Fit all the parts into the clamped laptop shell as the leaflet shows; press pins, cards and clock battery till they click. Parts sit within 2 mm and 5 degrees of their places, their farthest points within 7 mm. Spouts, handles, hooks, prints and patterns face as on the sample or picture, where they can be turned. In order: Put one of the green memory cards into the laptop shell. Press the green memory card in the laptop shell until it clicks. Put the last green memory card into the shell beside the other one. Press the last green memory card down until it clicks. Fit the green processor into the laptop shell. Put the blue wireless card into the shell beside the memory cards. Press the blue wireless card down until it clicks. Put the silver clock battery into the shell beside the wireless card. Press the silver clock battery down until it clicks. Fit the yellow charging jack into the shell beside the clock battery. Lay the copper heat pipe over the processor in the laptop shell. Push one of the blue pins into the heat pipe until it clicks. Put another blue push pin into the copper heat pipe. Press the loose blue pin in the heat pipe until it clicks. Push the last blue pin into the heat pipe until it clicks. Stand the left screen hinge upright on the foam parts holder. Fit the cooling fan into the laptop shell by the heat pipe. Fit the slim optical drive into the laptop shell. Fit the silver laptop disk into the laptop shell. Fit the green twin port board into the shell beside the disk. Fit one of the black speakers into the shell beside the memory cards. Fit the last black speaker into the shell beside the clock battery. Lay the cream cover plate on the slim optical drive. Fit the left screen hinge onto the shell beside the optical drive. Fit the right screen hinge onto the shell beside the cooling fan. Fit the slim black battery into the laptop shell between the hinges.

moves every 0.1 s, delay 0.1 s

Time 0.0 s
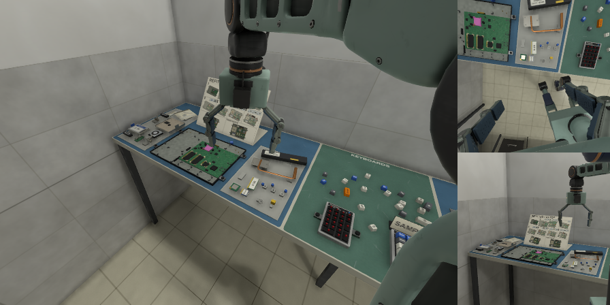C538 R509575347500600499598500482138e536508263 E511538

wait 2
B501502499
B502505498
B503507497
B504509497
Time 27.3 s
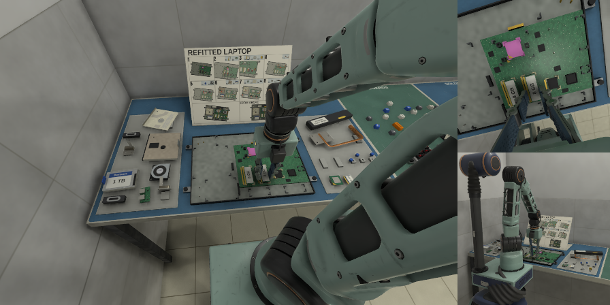C552 R530632329500600499600500510028e538502265 E494552

R500502501500500500505
R500501500
hold
hold
hold
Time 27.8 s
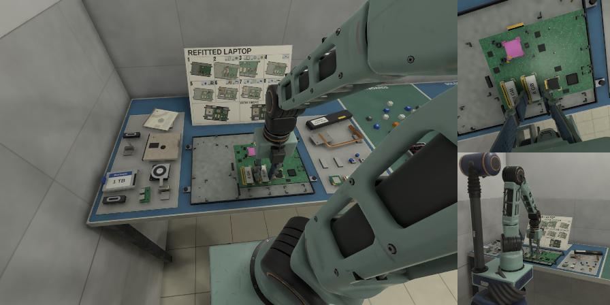C552 R530633329500600499600500510033e537502265 E494552

R500496502
R500493504
R500495507501500501500
R500499508
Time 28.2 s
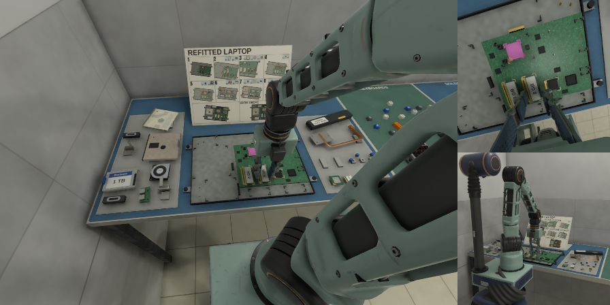C552 R530631330500600499600500510033e538502265 E494552

R500500505
hold
hold
R500500500500500500478
hold
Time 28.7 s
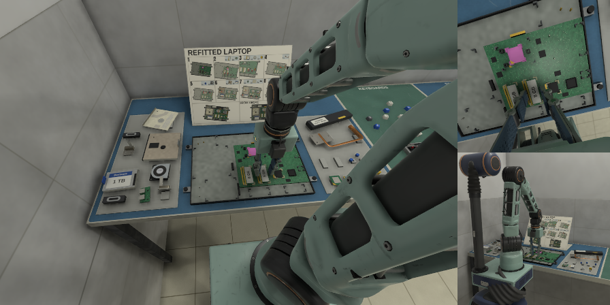C552 R530631332500600500600500510033e537502266 E494552

hold
hold
hold
hold
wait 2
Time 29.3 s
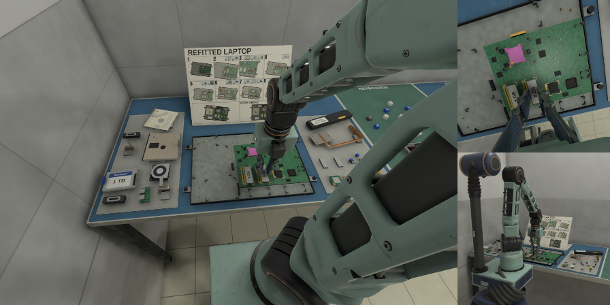C552 R530631332500600500600500510011e537502266 E494552

R500501500
R500503500
R501506500
R500508500
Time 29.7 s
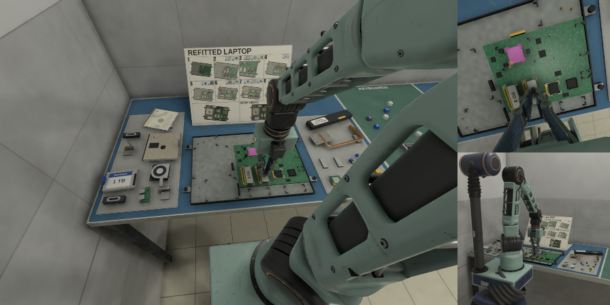C552 R530632332500600500600500510011e536502266 E494552

R500509500
R500511500
R500514500
hold
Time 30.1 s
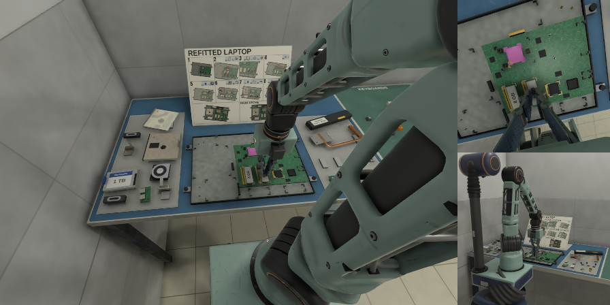C552 R530633332499600500600501509011e534502269 E494552

hold
R500506500
R501497500500500499503
R508488499501505499500
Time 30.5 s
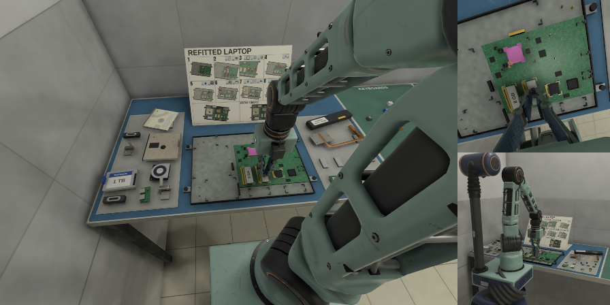C552 R530632332500600499600500509012e536502267 E494552

R515481499502512499504e526501478
R521485498503516498500e524502480
R523493498503517497503
R523498498502518497500
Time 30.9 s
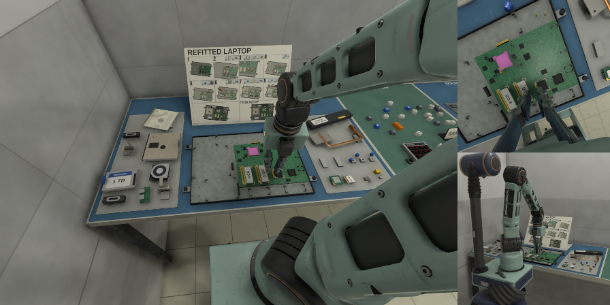C552 R537626331502600503600498491018e543503260 E494552

R524499498502518498500
R524499498503518498503
R524499497503518497505
R523500498502518497500
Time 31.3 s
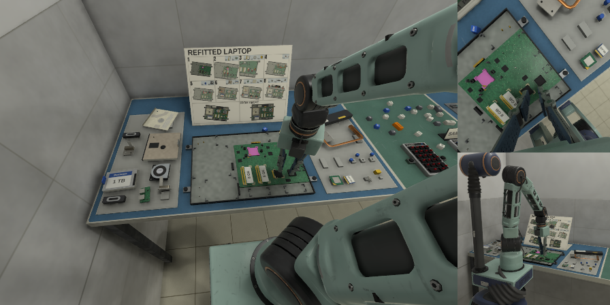C552 R549626330507600506592496461024e546503255 E494552

R523500498502518498503
R524499498502518498500
R524499497503518497503
R524499498503518497500
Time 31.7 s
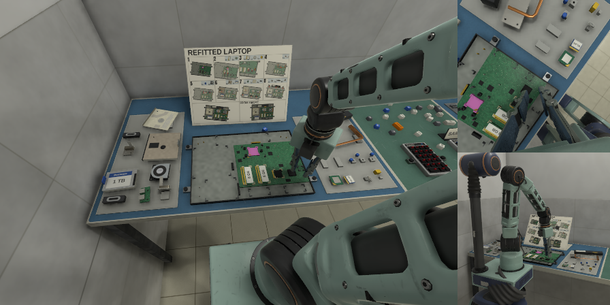C552 R558625329511599506580495440029e545503254 E494552

R523499498502518497500
R523499498502518497503
R524500498502518497505
R525500497503518498500
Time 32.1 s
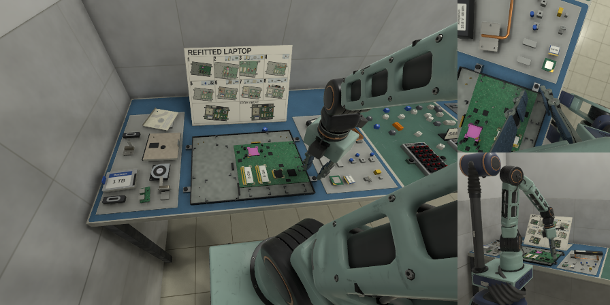C552 R570625328517598506557495418035e542503255 E494552

R524499497503518498503
R523499497502518497500
R523500498502518497500
R523501498502517497503
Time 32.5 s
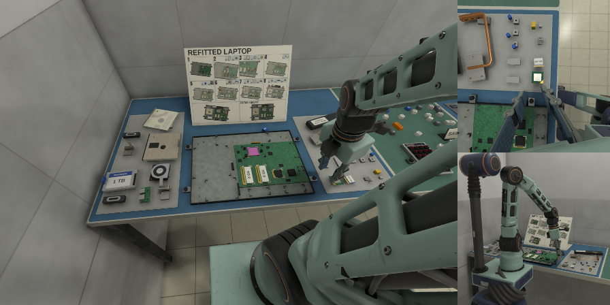C552 R580625327522598504532497405039e540503259 E494552

R522502497502516498504
R518505499502514498500
R514507499502511498500
R508509499501506499500
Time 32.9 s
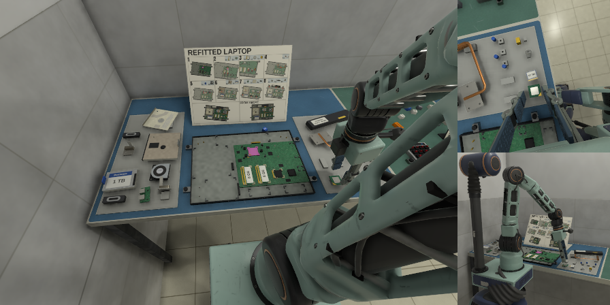C552 R588627326525597502511499401043e538502265 E494552

R503509499
R501506500500500499500
hold
hold
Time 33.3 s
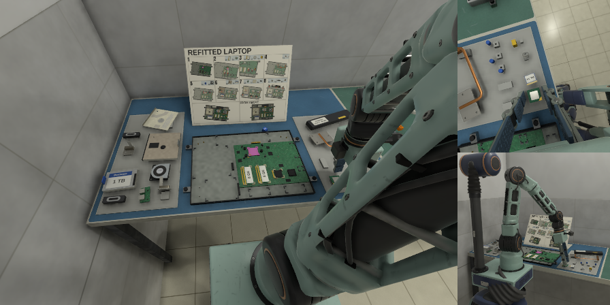C552 R589629326526597502509499400043e537503269 E494552

hold
hold
R499504501
R499507501
R499507500
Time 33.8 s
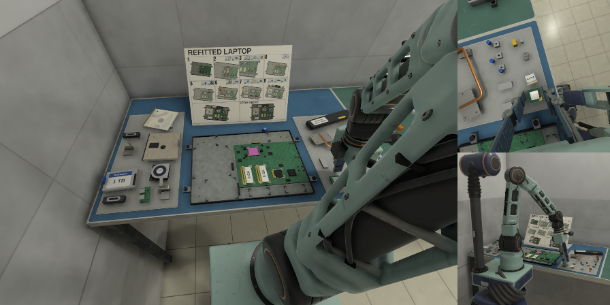C552 R589630326526597502510500400043e536503270 E494552

R500505500500500501500
R500504500
R500503500
hold
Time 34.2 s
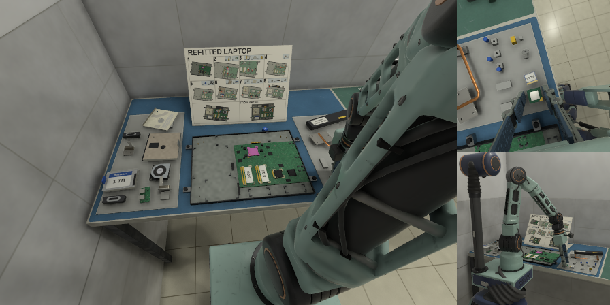C552 R589633326525597502510500400043e535503273 E494552

hold
R500500500500500500486
hold
hold
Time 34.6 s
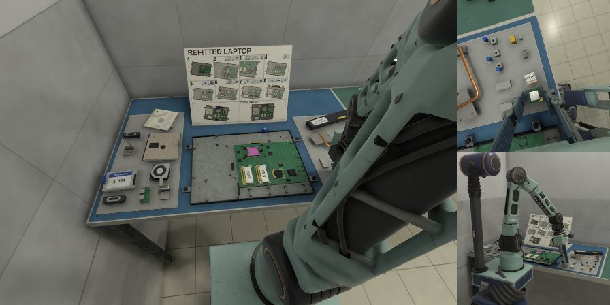C552 R589633326525597502510500400041e535503273 E494552

hold
R500499500
R498493501500500500494
R493488503
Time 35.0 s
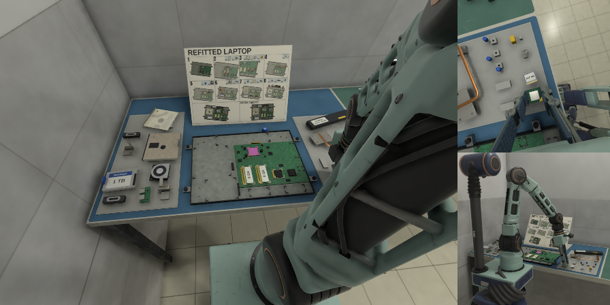C552 R589632326525597502510500400033e536503272 E494552

R479487510
R465491516
R457495520
R454497521
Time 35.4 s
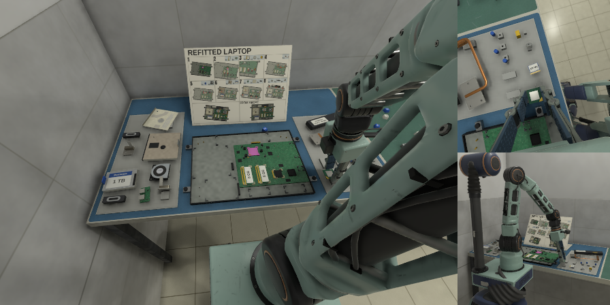C552 R578628331526597502510499400033e536502267 E494552

R454498521
R453499521
R454499521
R453499521
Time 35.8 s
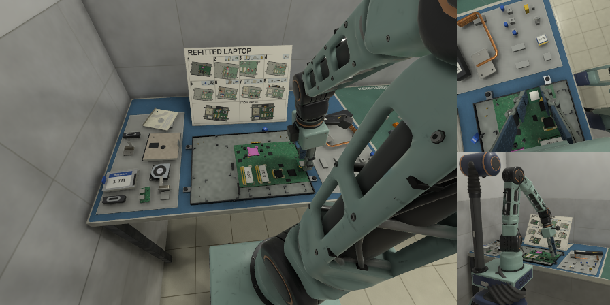C552 R560627339526597502510499400033e533503271 E494552

R454499521
R454499521
R456499520e478505516
R458501519
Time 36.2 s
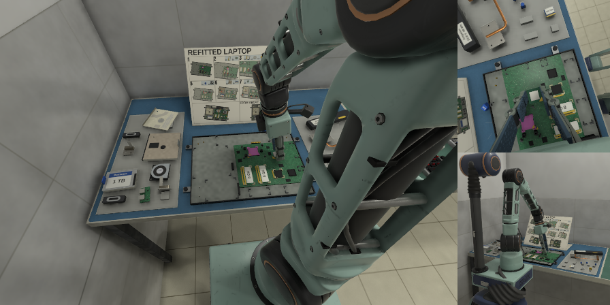C552 R540626348526597502510499400033e526504278 E494552

R466505515
R477509511
R489510506
R497509502
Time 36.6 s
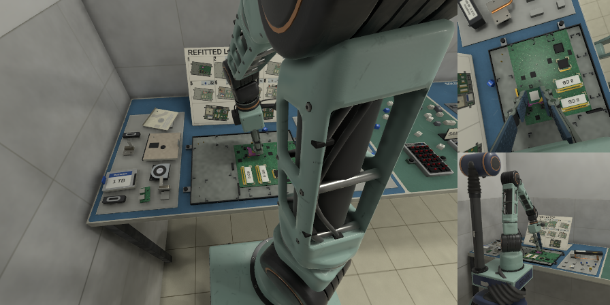C552 R525628355526597502510499400033e517506285 E494552

R500505500500500500500
hold
hold
hold
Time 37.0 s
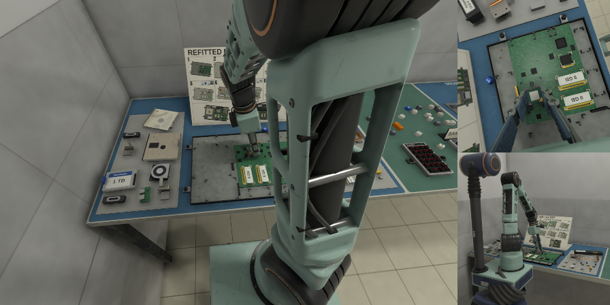C552 R524631355526597502510499400033e515507286 E494552

R500502499
R500503499
R500504500501500500500
R500504500
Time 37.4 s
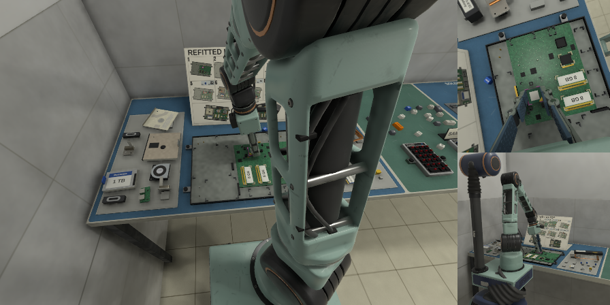C552 R524632355526597502510500400033e515507287 E494552

hold
R500500500499500500500
hold
hold
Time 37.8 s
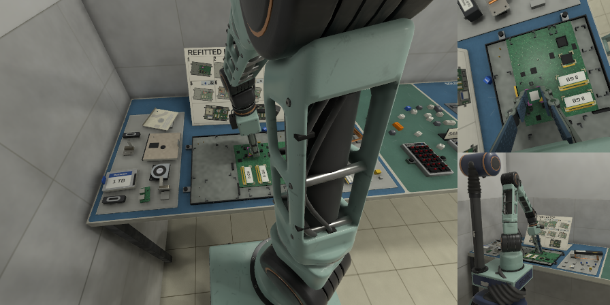C552 R524632355526597502510500400033e515507287 E494552

hold
R500500499500500500510
R500500499500500500505
R500499500
